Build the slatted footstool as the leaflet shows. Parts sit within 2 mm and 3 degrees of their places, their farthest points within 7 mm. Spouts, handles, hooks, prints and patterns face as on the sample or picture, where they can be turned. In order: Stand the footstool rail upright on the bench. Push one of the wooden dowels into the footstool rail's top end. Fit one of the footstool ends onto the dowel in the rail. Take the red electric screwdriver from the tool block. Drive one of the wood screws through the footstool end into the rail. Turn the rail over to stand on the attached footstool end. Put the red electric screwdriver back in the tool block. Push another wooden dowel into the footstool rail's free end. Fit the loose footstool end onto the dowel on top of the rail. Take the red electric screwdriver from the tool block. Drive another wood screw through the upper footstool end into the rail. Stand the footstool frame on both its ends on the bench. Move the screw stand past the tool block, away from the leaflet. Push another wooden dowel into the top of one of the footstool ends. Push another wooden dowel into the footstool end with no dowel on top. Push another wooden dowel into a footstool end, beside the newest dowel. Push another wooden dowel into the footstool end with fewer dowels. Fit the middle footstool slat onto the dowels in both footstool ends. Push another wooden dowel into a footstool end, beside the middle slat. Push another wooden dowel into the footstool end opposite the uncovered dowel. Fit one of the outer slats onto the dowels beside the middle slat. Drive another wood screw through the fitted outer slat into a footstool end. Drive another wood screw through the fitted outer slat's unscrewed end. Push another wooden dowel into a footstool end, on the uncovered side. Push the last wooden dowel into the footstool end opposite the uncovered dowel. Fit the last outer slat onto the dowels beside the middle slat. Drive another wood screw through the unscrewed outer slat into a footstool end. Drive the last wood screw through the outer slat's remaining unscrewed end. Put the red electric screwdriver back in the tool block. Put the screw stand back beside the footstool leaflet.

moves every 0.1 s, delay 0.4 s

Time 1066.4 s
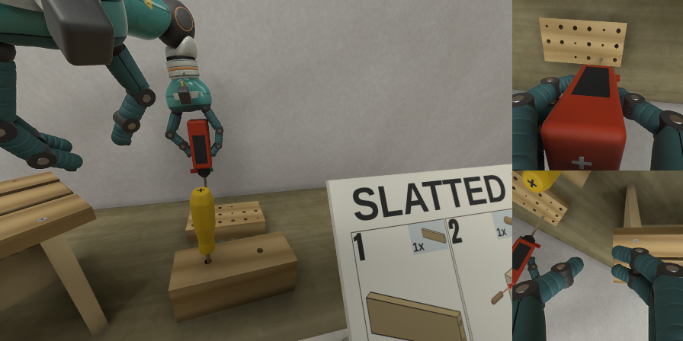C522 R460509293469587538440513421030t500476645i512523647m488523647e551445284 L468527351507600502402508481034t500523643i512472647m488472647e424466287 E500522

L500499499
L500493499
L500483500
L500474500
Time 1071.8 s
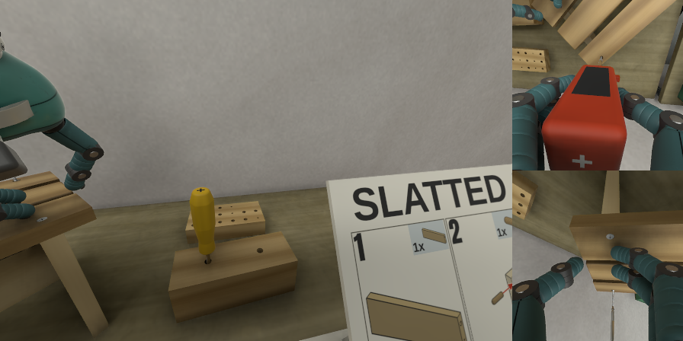C522 R440523294466585539439511422029t500476645i512522646m488523647e533457283 L405482314506600501402507481034t500523643i512472647m488472647e375445247 E500522

hold
Ri500508502
hold
hold
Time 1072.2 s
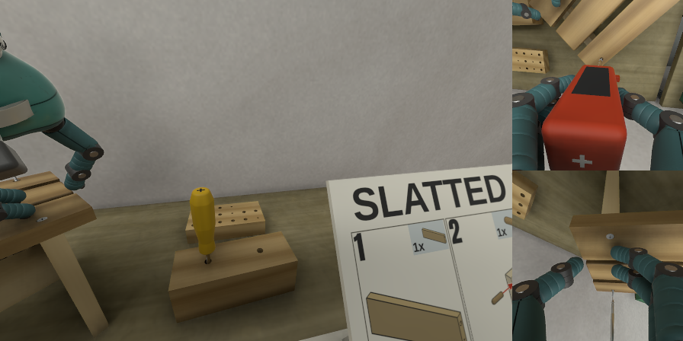C522 R440523294466585539439511422029t500476645i512522647m488523647e533457283 L405485314507600501402507480034t500523643i512472647m488472647e375446247 E500522

L500500500
L500503500
L500505500
Ri500508502 L500506500
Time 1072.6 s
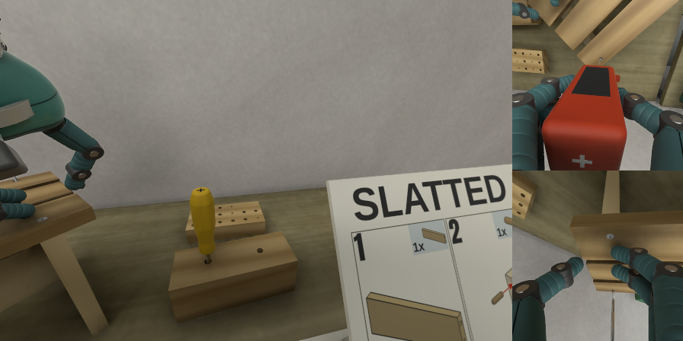C522 R440523294466585539439511422029t500476645i512522647m488523647e533457283 L405486314507600501402507480034t500523643i512472647m488472647e375446247 E500522

L500507501
hold
L499506501
L499506500
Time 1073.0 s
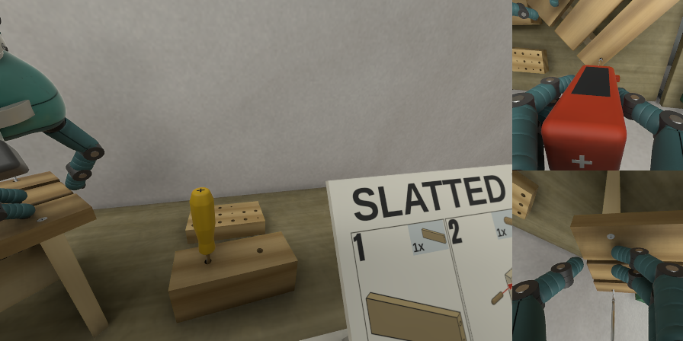C522 R440523294466585540439512422030t500476645i512523646m488523647e533457283 L405486314507600501402507480034t500523643i512472647m488472647e375446247 E500522

Ri500508503
hold
hold
hold
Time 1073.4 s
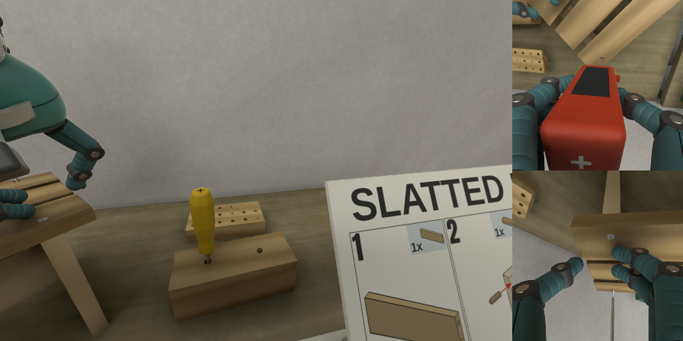C522 R440523294466585540438511422030t500476645i512523646m488523647e533457283 L405487315507600501402507480034t500523642i512471647m488472647e375446247 E500522

hold
Ri500509503
L499506500
L499509500
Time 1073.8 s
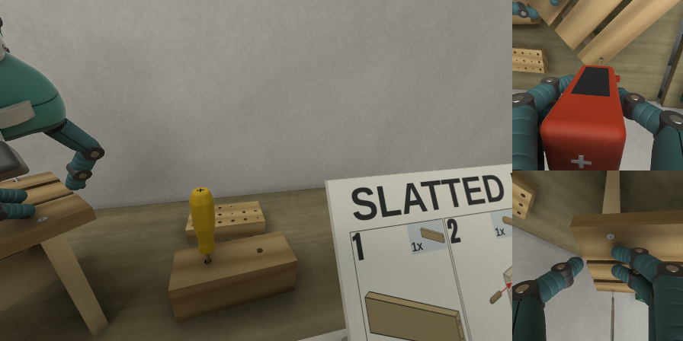C522 R440523294466585540438511422030t500476645i512523646m488523647e533457283 L405487314507600501402507480034t500523642i512471647m488472647e375446247 E500522

L500511500
L500513500
L499513500
L499514500
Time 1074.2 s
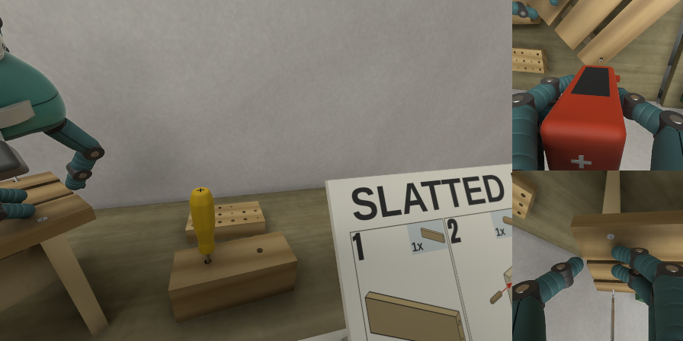C522 R440523294466585540438511422030t500476645i512523647m488523647e533457283 L405487314507600501402507480034t500523642i512471647m488472647e374446247 E500522

hold
L498514500
L498514501
hold
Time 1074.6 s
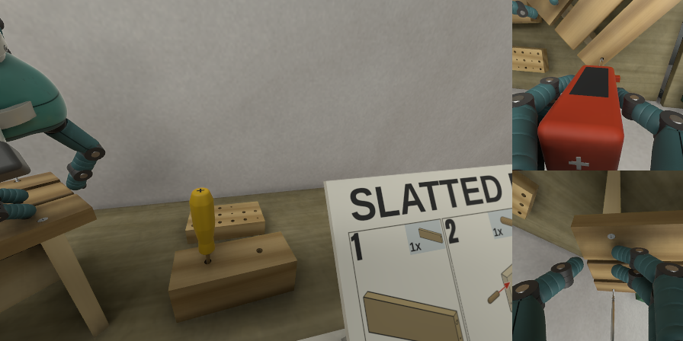C522 R440523294466585540438512422030t500476645i512523647m488523647e533457283 L405487315507600502402507480034t500523642i512471646m488471647e374447247 E500522

L499514500
Ri500509502
hold
hold
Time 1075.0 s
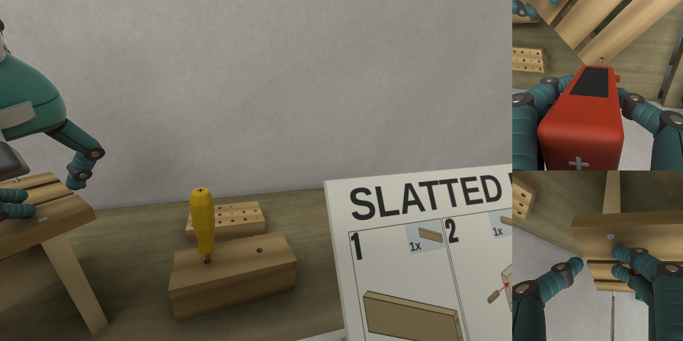C522 R440523294465585540438511422030t500476645i512523647m488523647e533457283 L405488315507600502402507480034t500523642i512471646m488471647e374447247 E500522

L499513500
hold
hold
hold
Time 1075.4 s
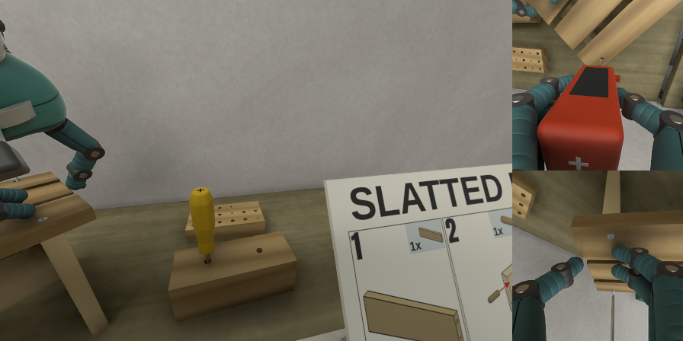C522 R440523294466585540438511422030t500476645i512523647m488523647e533457283 L405488315507600502402507480034t500523642i512471646m488471647e374447247 E500522

hold
hold
L499512500
L499514500
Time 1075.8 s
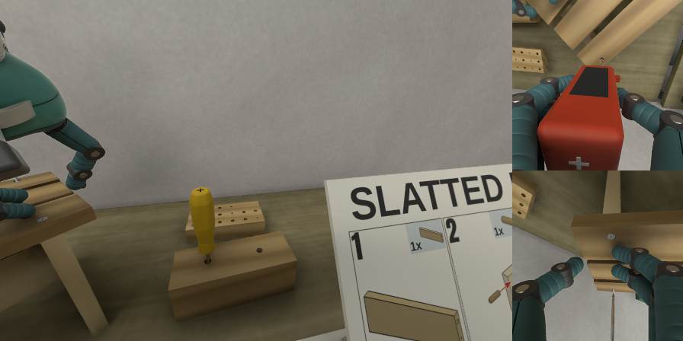C522 R440523294466585540438512422030t500476645i512523647m488523647e533457283 L405488315507600502402507479034t500523642i512471646m488471647e374447247 E500522

L499516500
L499517500
L499518500
Ri500508502 L499519500
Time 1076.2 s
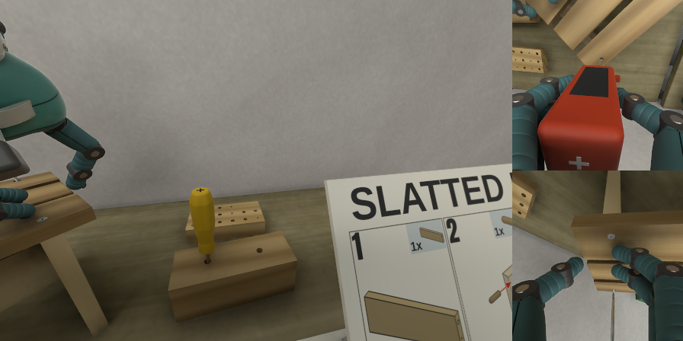C522 R440523294466585540438512422030t500476645i512523647m488523647e533457283 L405489315507600502402507479034t500523642i512471646m488471647e374447246 E500522

hold
L499519500
hold
L499519500
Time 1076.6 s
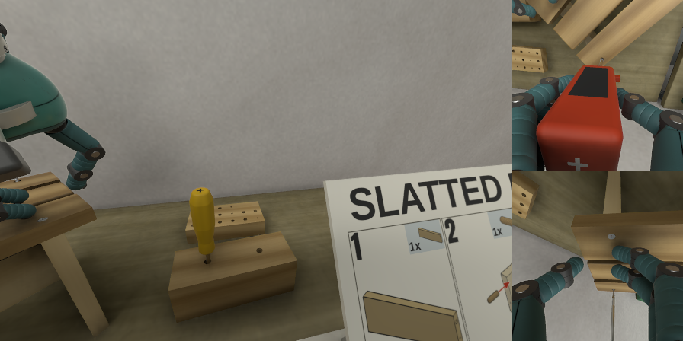C522 R440523294466585540438512422030t500476645i512523647m488523647e533457283 L405489315507600503402508479034t500522642i512471646m488471647e374447246 E500522

hold
hold
L498519500
hold
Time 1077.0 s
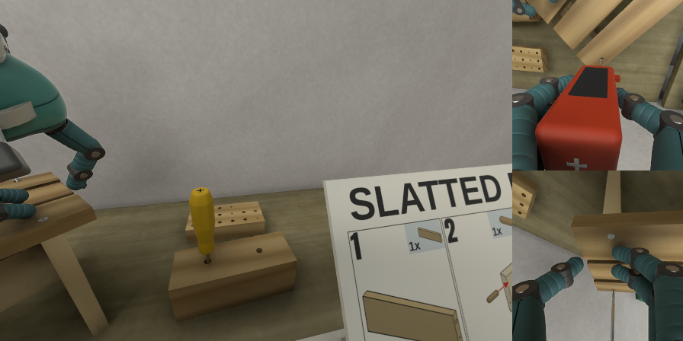C522 R440523295466585540438512422030t500476645i512523646m488523647e533457283 L405490315507600503403507479034t500522642i512471646m488471647e374447246 E500522

hold
L499519500
hold
Ri500507502
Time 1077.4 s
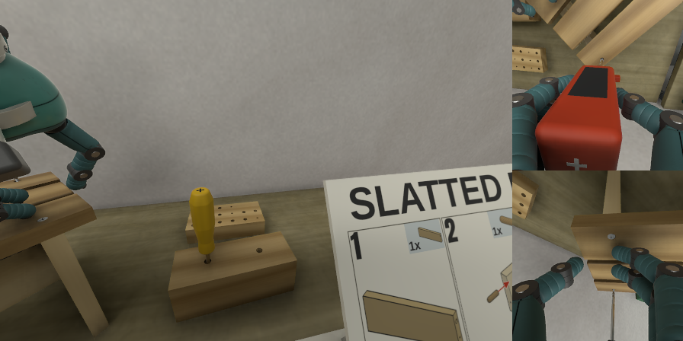C522 R440523294466585540438512422030t500476645i512523646m488523647e533457283 L405490315507600503403507479034t500522642i512471646m488471647e374447246 E500522

L499519500
Ri500507503
L498519500
hold
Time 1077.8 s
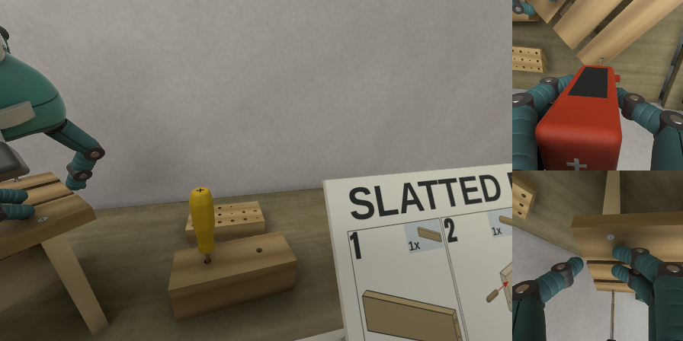C522 R440523294466585540438512422030t500476645i512524646m488523647e533457283 L405490315507600503403508479034t500522642i512471646m488471647e373448246 E500522

L499519500
Ri500507502 L499519500
hold
L498520500
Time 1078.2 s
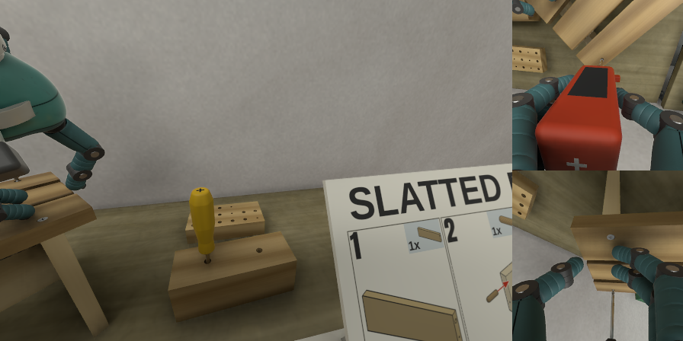C522 R440523294466585540438512422030t500476645i512523647m488523647e533457283 L405491315507600503403507479034t500522642i512471646m488471647e373448246 E500522

hold
hold
hold
hold
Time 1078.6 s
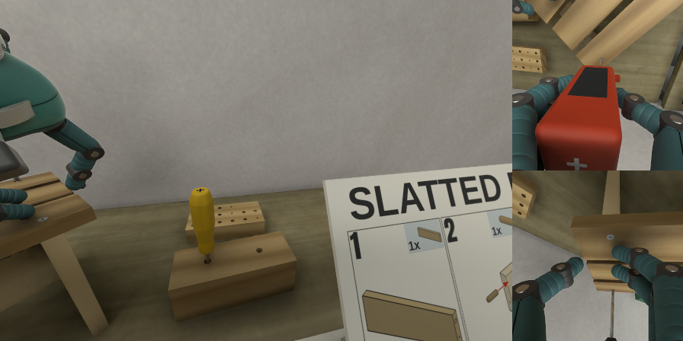C522 R440523294466585540439512422030t500476645i512523647m488523647e533457283 L405491315507600503403507479034t500522642i512471646m488471647e373448246 E500522

L499519500
L499519500
Ri500506501
L498520501
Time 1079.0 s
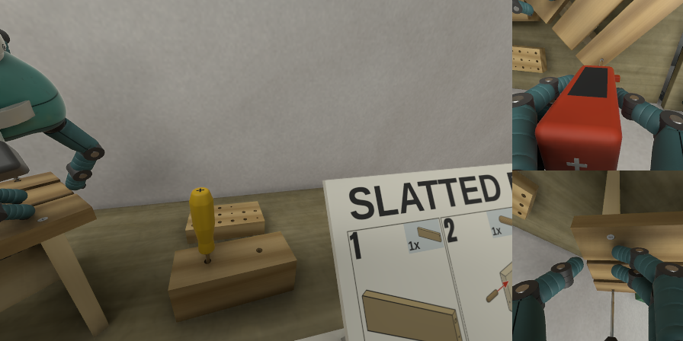C522 R440523294466585540439512422030t500476645i512523647m488523647e533457283 L405491315507600503403508479034t500522642i512471646m488471647e373448246 E500522

hold
hold
L499519500
L499520500
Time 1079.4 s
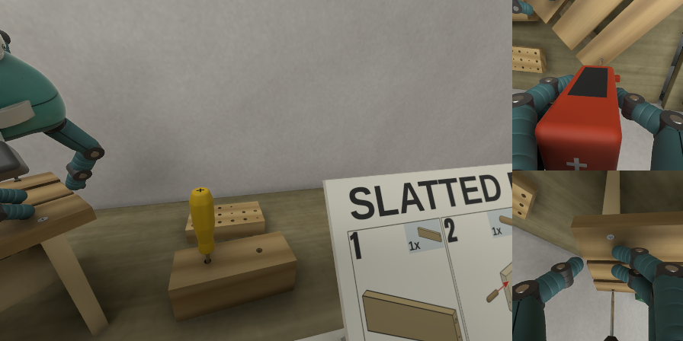C522 R440523294466585540439512422030t500476645i512523647m488523647e533457283 L405492315507600503403507478034t500522642i512471646m488471647e373448246 E500522

hold
hold
Ri500505502
L499520500
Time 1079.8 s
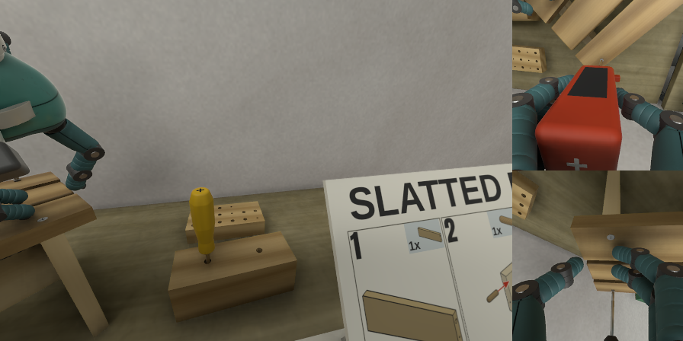C522 R440523294466585540438512422030t500476645i512524646m488523647e533457283 L405492315507600503403508478034t500522642i512471646m488471647e373448246 E500522

hold
hold
hold
hold
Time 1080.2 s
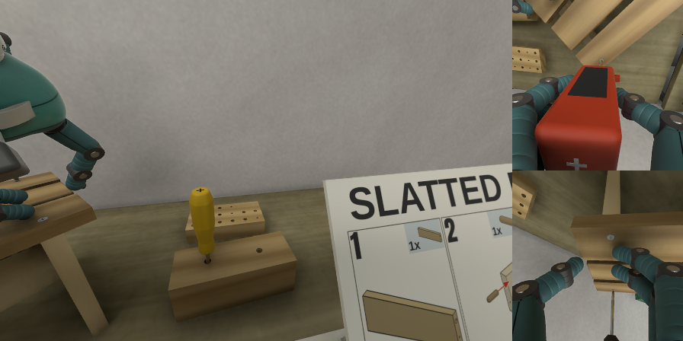C522 R440523294466585540438512422030t500476645i512524646m488523647e533457283 L405492315507600503403508478034t500522642i512471646m488471647e373448246 E500522

L498520500
hold
hold
L499520500
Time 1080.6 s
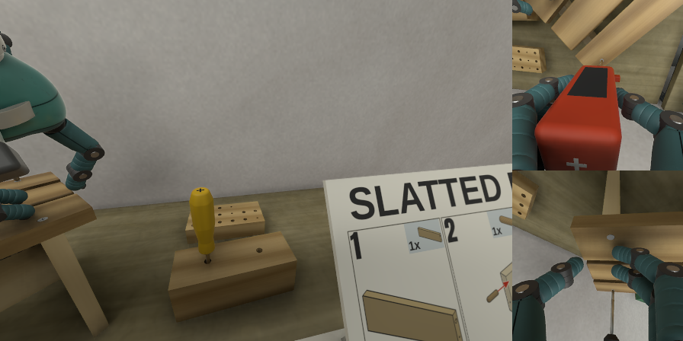C522 R440523294466585540438512422030t500476645i512523646m488523647e533457283 L405492315507600503403507478034t500522642i512471646m488471647e373448246 E500522

hold
Ri500504503
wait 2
Ri500505502
L498519500
L498516500
L499513501
Ri500506501 L499508501
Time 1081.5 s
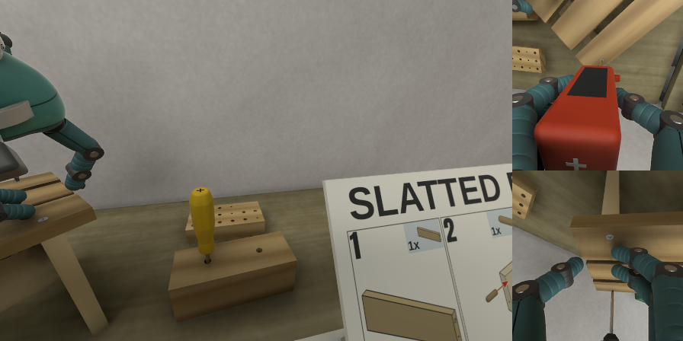C522 R440523294466585540439512422029t500476645i512522647m488523647e533457283 L405492315507600503403508478034t500522642i512470646m488471647e373448246 E500522

L499503500
L499497501
L499491501
L500486501
L501488500
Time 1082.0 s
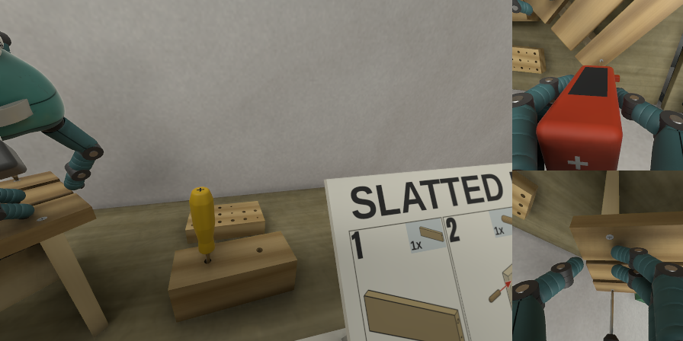C522 R440523294466585539439511422030t500476645i512523647m488523647e533457283 L405492314507600502403507478034t500522642i512471647m488471647e373448246 E500522

L500495500
hold
hold
hold
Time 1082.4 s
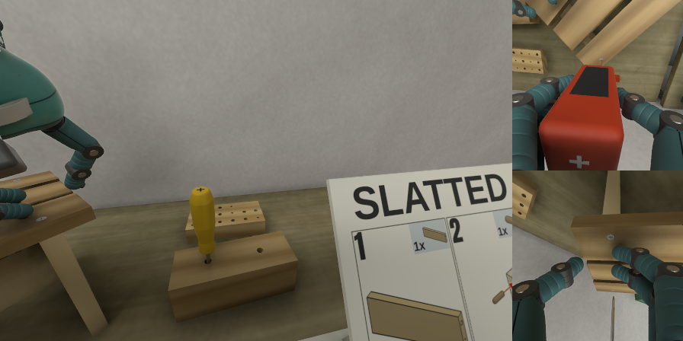C522 R441523294466585540439512422030t500476645i512524646m488523647e533457283 L405487314507600501402507480034t500523642i512471647m488471647e374447247 E500522

L500501501
R500502501 L500498501
R501489501e501490499 L500488501
R505478502499500499500i500504502e506483500 L503481501500501500500
R516479504499499498500i500498499 L511483500500503500500
R525486507498499498500i500496499 L518489499500506500500
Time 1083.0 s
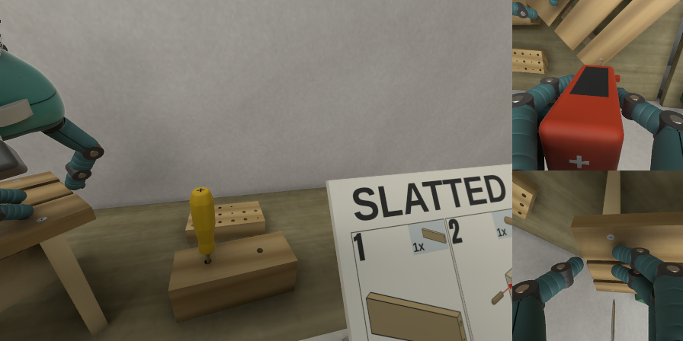C522 R441523294466585540439512422030t500476645i512524646m488523647e533457283 L405486314507600501402507480034t500523642i512471647m488471647e375446247 E500522

R528489508497499498500i500495498 L521491500500507500500
R528491508497499497500i500497499 L521492500499507500500
R528493508497499497500 L522496499499507500500
R529495508497499497500 L523500499500507500500
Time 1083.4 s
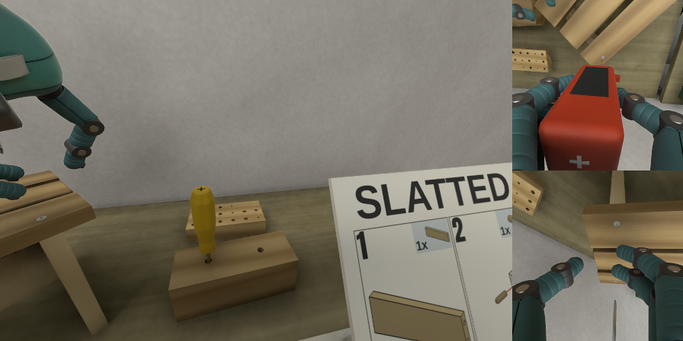C522 R444516295467586539439513421032t500476645i512528648m488523647e536451283 L407480314507600501402507482034t500523642i512471647m488471647e376444249 E500522

R530496508497498497500 L524501499500508500500
R530496508497498497500 L524500499500508500500
R529496508497499497500e526495499 L524500499499508500500
R529495508497499497500e525495498 L524500499499508500500
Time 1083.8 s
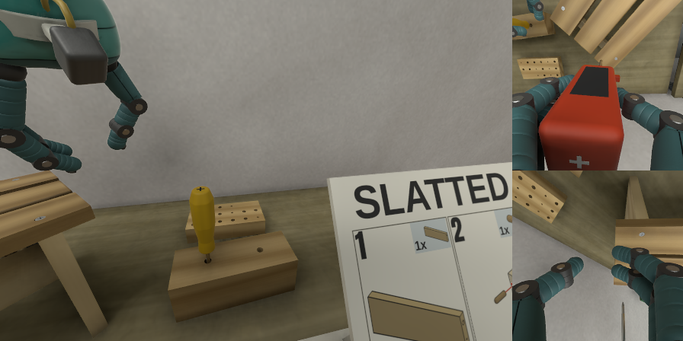C522 R456511298470589535441512420030t500476645i512523647m488523647e548448285 L416476314507600500401507493034t500523642i512471647m488471647e379443252 E500522

R530495509497499497500e526496498 L523501499500508500500
R530497508497499497500 L523501499500507500500
R529496508497499497500 L524500499500507500500
R529495509497499497500 L524499498500508500500
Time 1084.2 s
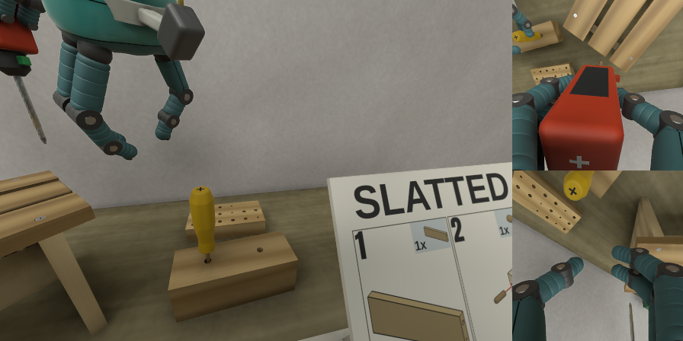C522 R469509302473591531444511418030t500476645i512523647m488523647e560446285 L426476313507600499400507505034t500523642i512471647m488471647e382443256 E500522

R530496509497499497500 L524500498500508500500
R530497509497499497500 L524500499500508500500
R529498510497498497500 L524500499500508500500
R529498511497498497500 L523500499499508499500
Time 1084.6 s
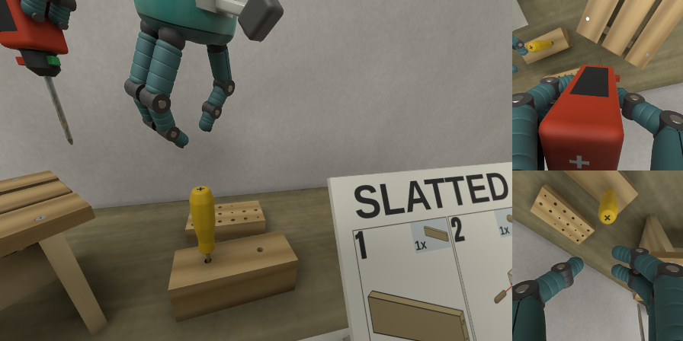C522 R482506305476593527445510417030t500476645i512523647m488523647e571445284 L436476313506600499401506516034t500523642i512471647m488471647e387443261 E500522

R529498511497499497500 L524500499499508499500
R528498510497499497500e518498493 L524499499500507500500e515496509
R529499511497499497500e517498493 L524499499500508500500e515495509
R530499511497499497500e516500493 L523499498500508500500
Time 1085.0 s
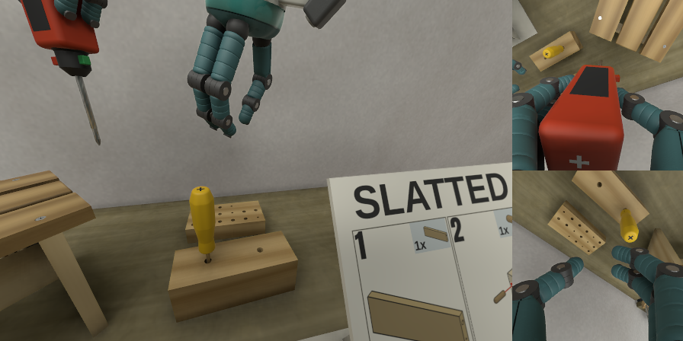C522 R493505309479595523447509416030t500476645i512523647m488523647e581445282 L445476312506600498404506526034t500523642i512471647m488471647e392443266 E500522

R529501511497499497500e515503494 L523501499500508500500
R528498512498498497500e514501494 L524499499500508500500e516494507
R529500511497498497500e513501495 L524500499500507500500e516491507
R529500511497499497500 L523500499500507500500e516494507
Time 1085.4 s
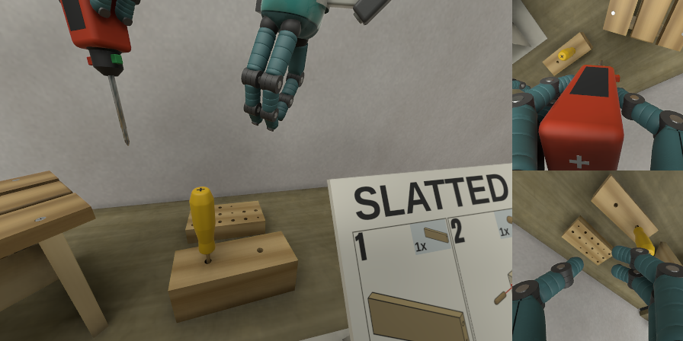C522 R507503314483597519450508414030t500476645i512523647m488523647e589445279 L457476312506600497408506539034t500523642i512471647m488471647e398441270 E500522

R529498511497499497500 L523499498500508499500e517497508
R529498511497499497500 L523499498500508499500
R529500511497499497500 L524500499500508500500
R529500511497499497500 L524499499500508500500
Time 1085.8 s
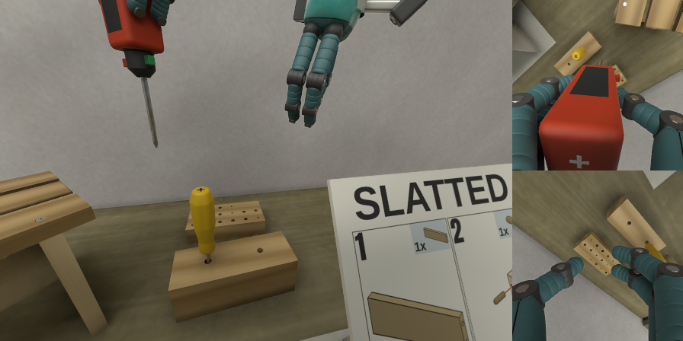C522 R519503319486598515452506412030t500476645i512523647m488523647e595446277 L466477311505600496413506548034t500523642i512471647m488471647e406439274 E500522

R529499511498498497500 L524499499500508500500
R529499511498498497500 L523500499500507500500
R528499511497499497500 L523502498500508500500
R529499511497499497500 L522503498500508499500
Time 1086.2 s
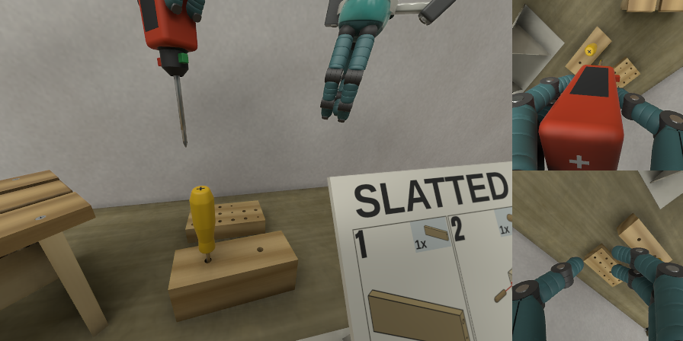C522 R533502324491599509454504411030t500476645i512523647m488523647e600446274 L478476311505600496420507559034t500523642i512471647m488471647e413438278 E500522

R529499511497499497500e502498498 L521504499500509499500
R529499511498499497500 L521508499500510500500
R530498512498498497500 L521519499499513500500
R528500511497498497500 L518532499499516499500
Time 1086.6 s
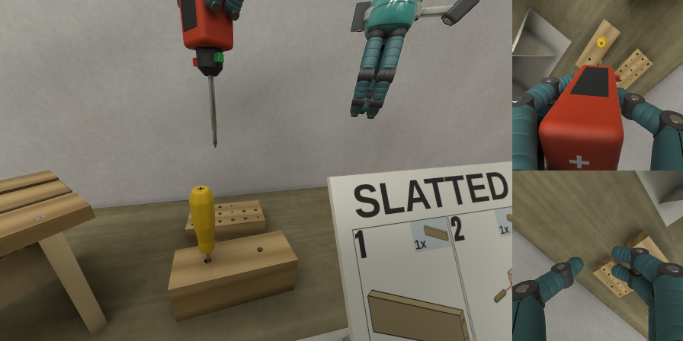C522 R546502329495600505456502410030t500476645i512523647m488523647e602447273 L488477310504600495427506569034t500523642i512471647m488471647e422438281 E500522

R515500506 L510541500500517499500
L503545500500517499500
L500546499500516499500
L500543499500514499500
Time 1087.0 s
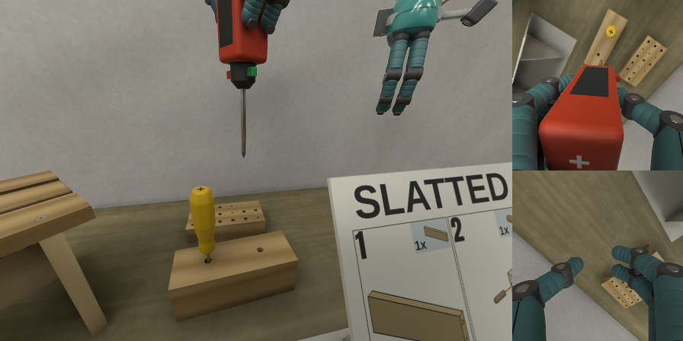C522 R559501334499600501458501409030t500476645i512523647m488523647e604448272 L497482310504600494440507579034t500523642i512471647m488471647e430441283 E500522

L500535499499512499500
L500525499499509499500
R500500500 L500512500
hold
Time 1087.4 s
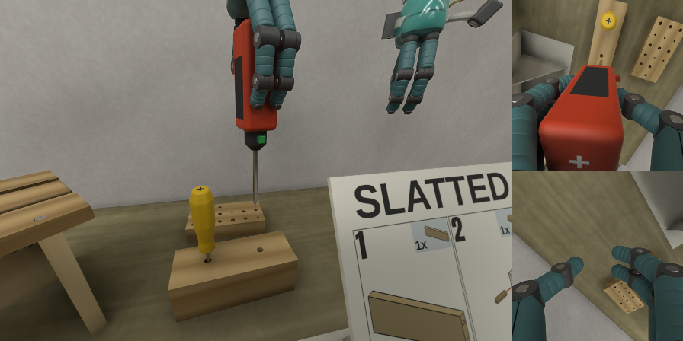C522 R563501335500600500459500409030t500476645i512523647m488523647e604448272 L500501310503600493461508592034t500523642i512471647m488471647e430451286 E500522

hold
hold
L501503500
L503508500500500501500
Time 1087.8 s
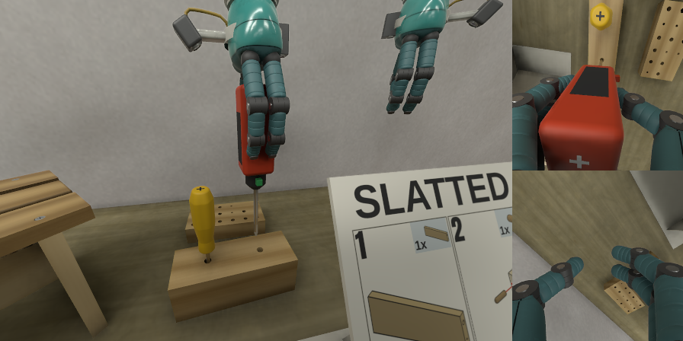C522 R563501335500600500459500409030t500476645i512523647m488523647e603448272 L500513310503600491474509596034t500523642i512471647m488471647e430458287 E500522

L504512500
L504513500501500501500
L502512500
L501509500
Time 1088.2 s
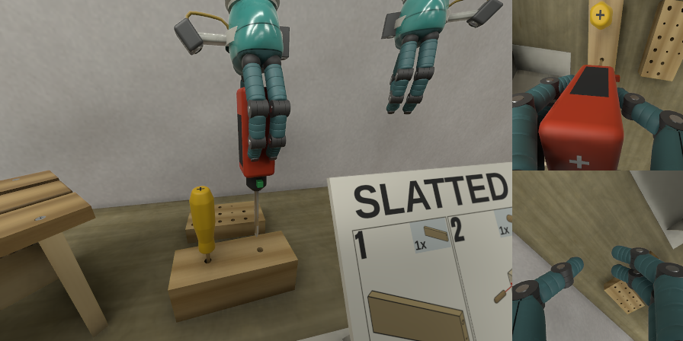C522 R563501335500600500459500409030t500476645i512523647m488523647e603448272 L501514310503600491474509596034t500523642i512471647m488471647e430458287 E500522

L500506500
L500505500
hold
hold
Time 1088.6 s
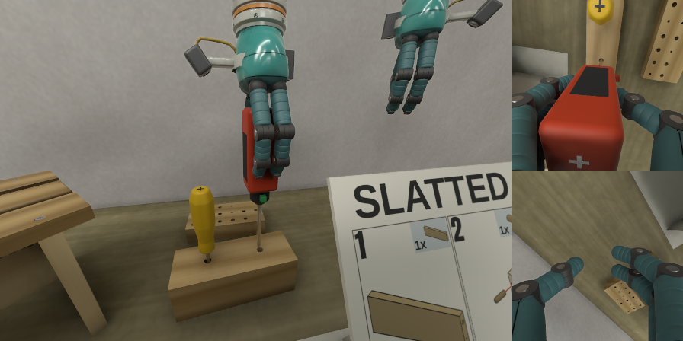C522 R563501335500600500459500409030t500476645i512523647m488523647e603448272 L502519310501600492474508596034t500523642i512471647m488471647e432461288 E500522

hold
L500505499
L500512499
L500519500500500499500
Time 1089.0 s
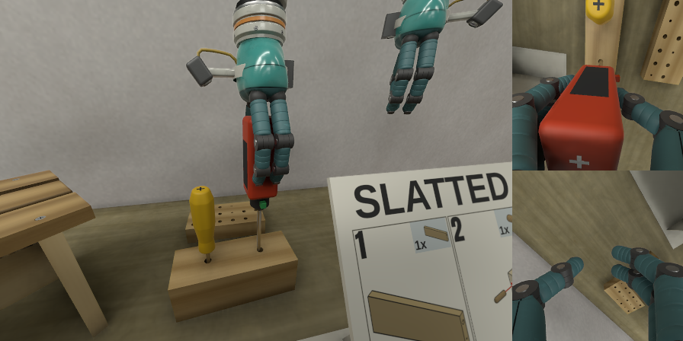C522 R563501335500600500459500409030t500476645i512523647m488523647e603448272 L502521310501600492474508596034t500523642i512471647m488471647e432462288 E500522

L500522500
L500522499
L500518500
L500512500
L500507500
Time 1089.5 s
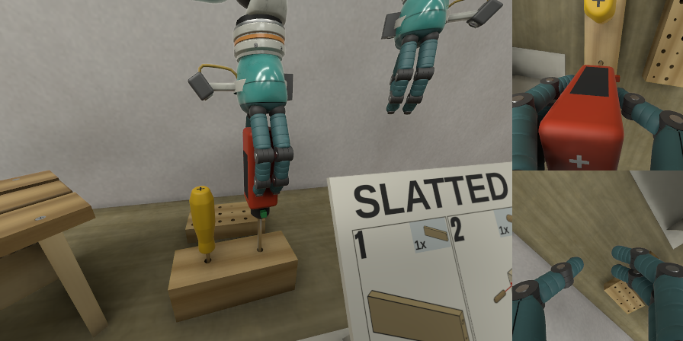C522 R563501335500600500459500409030t500476645i512523647m488523647e603448272 L502526310502600492474508596034t500523642i512471647m488471647e431465288 E500522

hold
hold
hold
L500500500
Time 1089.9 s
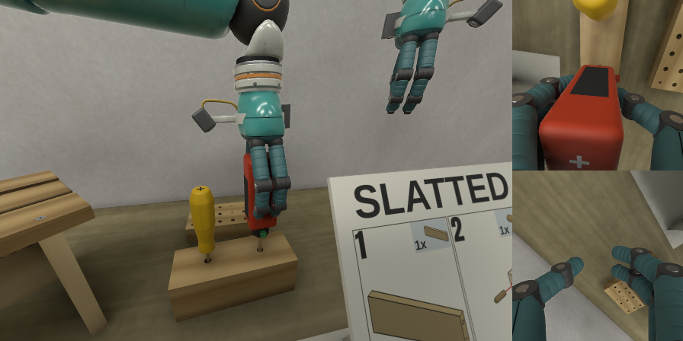C522 R563501335500600500459500409030t500476645i512523647m488523647e603448272 L502534310502600492474508596034t500523642i512471647m488471647e431470288 E500522

L500501500
hold
hold
hold
L500500500
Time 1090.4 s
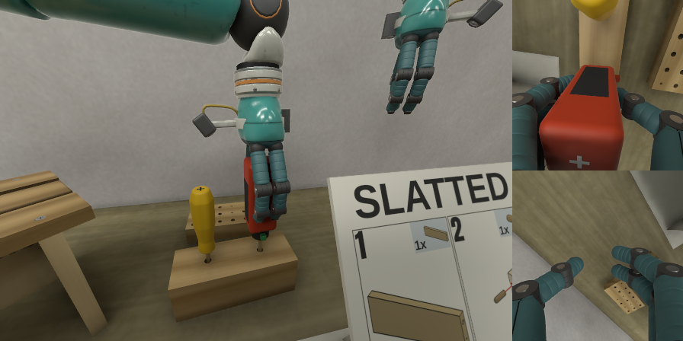C522 R563501335500600500459500409030t500476645i512523647m488523647e603448272 L502536310502600492474508596034t500523642i512471647m488471647e432470288 E500522

L500501500
hold
L500500500
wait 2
L500501500t500477490i500522494m500523493
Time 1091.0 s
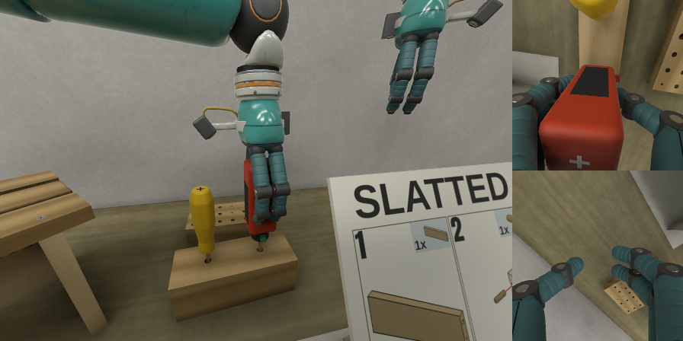C522 R563501335500600500459500409030t500476645i512523647m488523647e603448272 L502536310502600492474508596034t500523642i512471647m488471647e432471288 E500522

Lt500500501i500501500m500501500
Lt500501500i500499500m500499500
Lt500502500i500498500m500498500
Lt500503500i500497500m500497500
Lt500509501i500493500m500492500
Lt500514502i500490499m500492499
Li500494499
Li500497500
